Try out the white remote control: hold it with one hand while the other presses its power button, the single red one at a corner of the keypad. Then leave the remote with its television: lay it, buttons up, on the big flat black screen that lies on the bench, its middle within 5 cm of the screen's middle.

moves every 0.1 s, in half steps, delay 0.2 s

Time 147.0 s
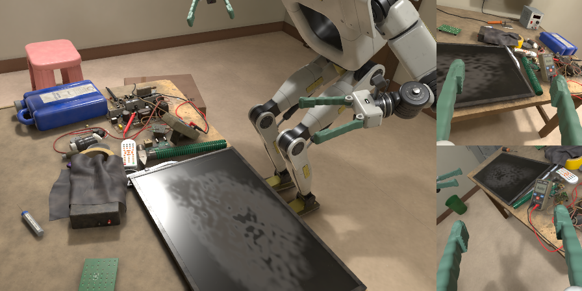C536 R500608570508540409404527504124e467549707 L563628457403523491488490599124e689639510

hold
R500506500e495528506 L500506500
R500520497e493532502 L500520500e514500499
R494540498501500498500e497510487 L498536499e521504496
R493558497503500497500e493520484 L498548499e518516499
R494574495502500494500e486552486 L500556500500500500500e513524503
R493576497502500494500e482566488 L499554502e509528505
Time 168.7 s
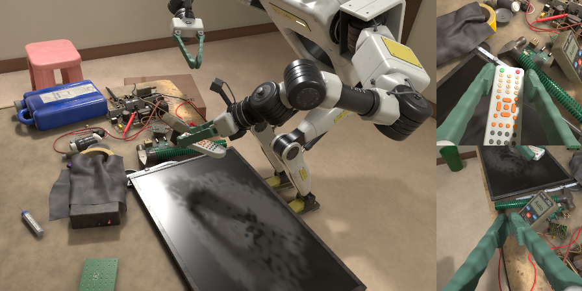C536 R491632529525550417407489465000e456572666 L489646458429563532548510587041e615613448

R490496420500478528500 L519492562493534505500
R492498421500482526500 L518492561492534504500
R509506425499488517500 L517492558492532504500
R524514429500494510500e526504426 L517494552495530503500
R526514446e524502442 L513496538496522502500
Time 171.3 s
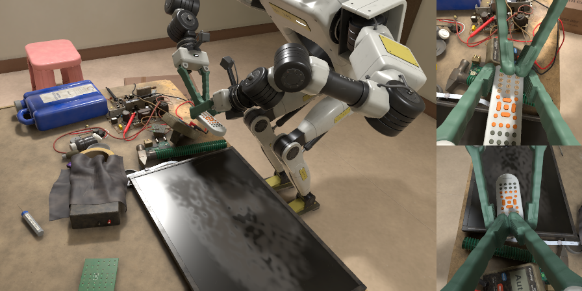C536 R499640484528558424423466446000e471574618 L497643484447563556582522553041e609611449

R495472522
R483466540 L501500498
R470466556 L503500487500498500500
R464470563e476474565 L507500469501496498500
R459466567e478470572 L513500443504492495500
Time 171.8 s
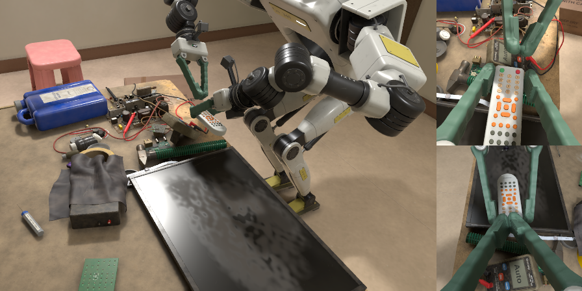C536 R496634490528558424423466446000e469570623 L497643483446563556582522553041e609610449

R456460570e481472575 L517500421506488492500e517474498
R459458567e480480572 L519500407506486492500e518462497
R462462559501498498540e481498565 L521500401506484492500e514458499
R473472543501498498540e485502547 L522506400506484492500e508456499
R481482526500500500540 L521512398508484493500e500458500
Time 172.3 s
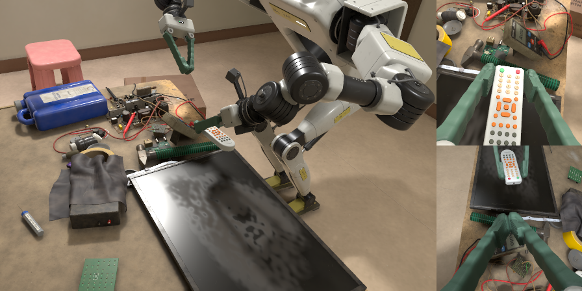C536 R485624508528558424423466446000e463564642 L501643465444562555577515562041e613606448

R493492512500500500540 L521524401505486494500e487468503
R497498503500500500540 L518534404505486494500e479470504
R500502500500500500540 L516546410506486492500e467478506
R500500500500500500540 L517556416505486494500e459492506
R500498500500500500540 L517564419505486494500e450504508
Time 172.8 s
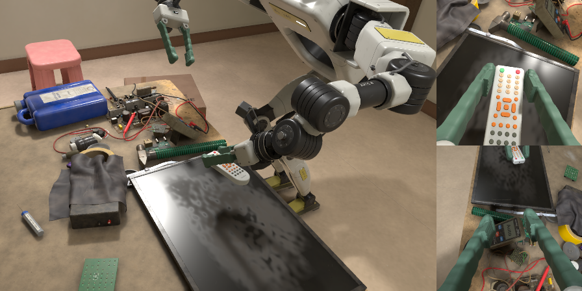C536 R482620513528558424423466446050e461564650 L507649438440562552569506572041e611595448

R501500498500498500540 L516566423505488494500e444510512
R500504500501498498538 L513566436502490494500
L508558452501492496500
L504546473
L500532490
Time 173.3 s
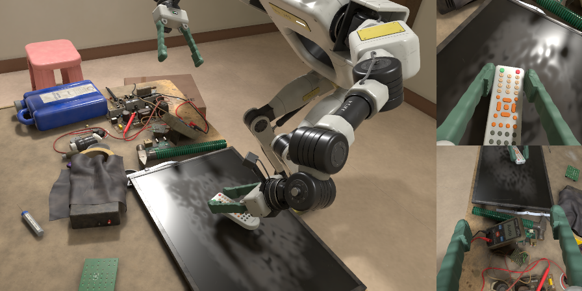C536 R481621513529558424423467445121e461564649 L511665418438562548561499579041e596597451

L500518500500498500500
hold
hold
hold
L499500502500500500516
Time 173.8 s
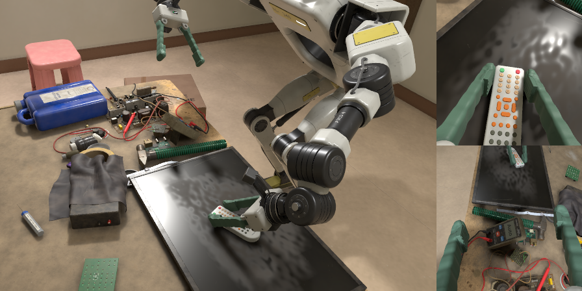C536 R482620514529558424423467445124e461564649 L512671416438563547560499580041e593602451

hold
hold
L500500500
hold
hold
L501494498500500500512
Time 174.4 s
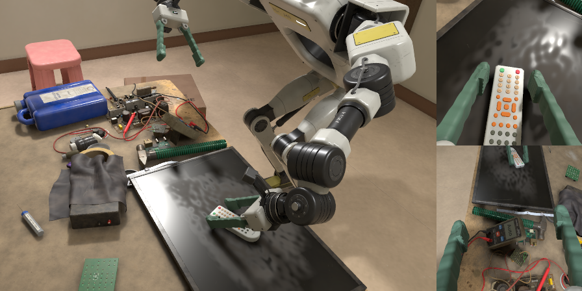C536 R482620513529558424423467445124e461564649 L511671416438563547560499580058e593602451

L505484497
L512466492
L521450486
L532438477500500500540
L542432470501500498540
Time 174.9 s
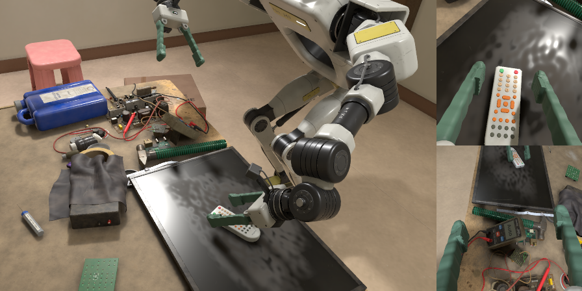C536 R482620513529558424423467445124e461564649 L513666414438563547560499580070e594599451

L545432467501500498540
L542436470500502500534e496474505
L535450476
L523466485
L513482490
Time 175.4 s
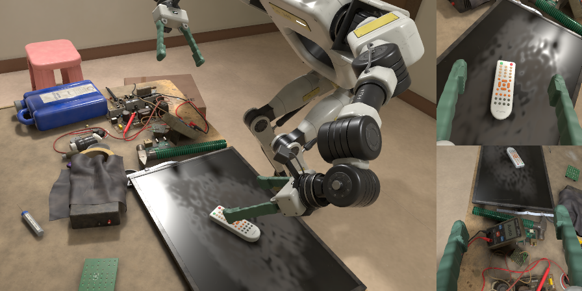C536 R482620514529558424423467445124e461564649 L524648406438563547560499580124e596590451

hold
L500500500
hold
hold
hold
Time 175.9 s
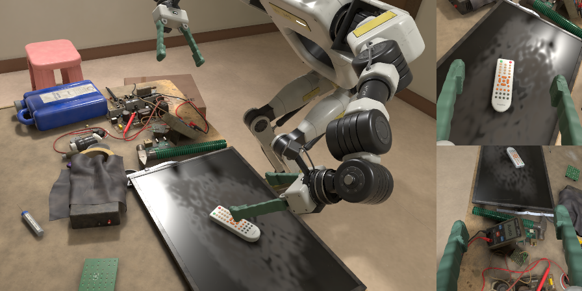C536 R482621513529558424423467445124e461564649 L527645405438563548560498580124e596588451

hold
hold
hold
hold
hold
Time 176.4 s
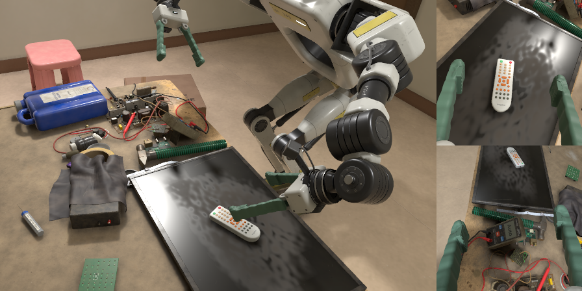C536 R482620513529558424423467445124e461564649 L527645405438563548560499580124e596588451

done
